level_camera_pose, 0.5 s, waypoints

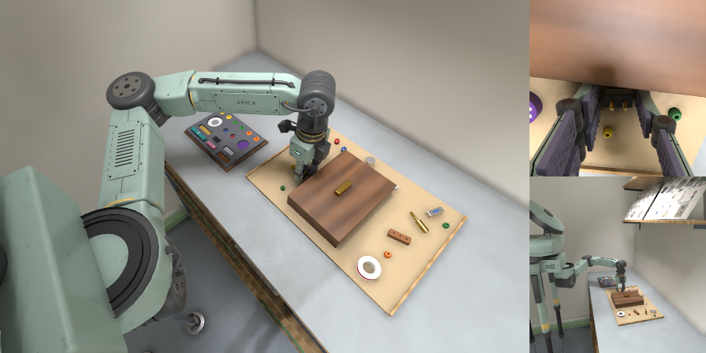R 87 553 401, 0 100 0, -67 0 -74, 35. Base. Camera 587, -3 81 58, 100 3 0
R522638350500600500433500426035 B500500500

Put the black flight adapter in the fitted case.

R522638350500600500433500426000
